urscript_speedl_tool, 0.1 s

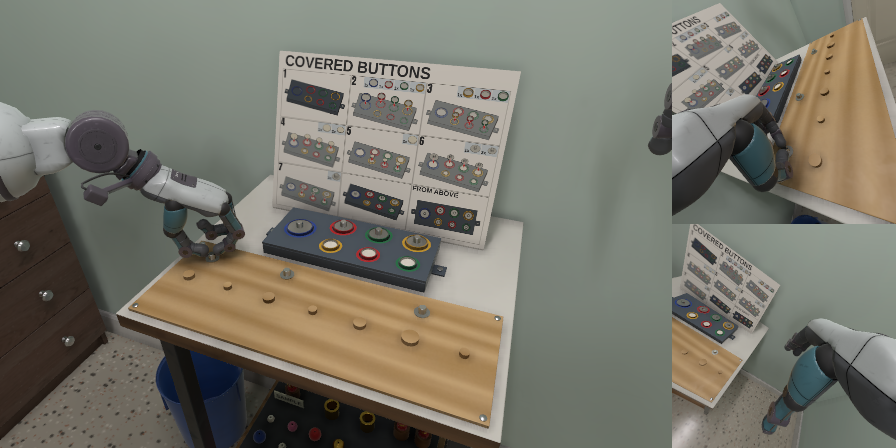R 272 160 306, 0 100 0, 34 0 94, 119, tips 21 -14 152, 30 130 154, 6 130 155. L -216 478 628, 7 100 1, -97 7 -23, 0, tips 24 -43 133, 27 -69 136, 9 -54 92. Camera 486, 0 55 83, 100 1 0

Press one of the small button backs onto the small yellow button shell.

speedl(in_tool([0.000, 0.000, 0.000, 0.00, 0.00, 0.00]), a=5) # right
rq_move(0) # right
set_thumb([0.000, 0.000, 0.000]) # right
set_index([0.000, 0.000, 0.000]) # right
set_middle([0.000, 0.000, 0.000]) # right
speedl(in_tool([0.000, 0.000, 0.000, 0.00, 0.00, 0.00]), a=5) # left
rq_move(255) # left
set_thumb([0.000, 0.000, 0.000]) # left
set_index([0.000, 0.000, 0.000]) # left
set_middle([0.000, 0.000, 0.000]) # left
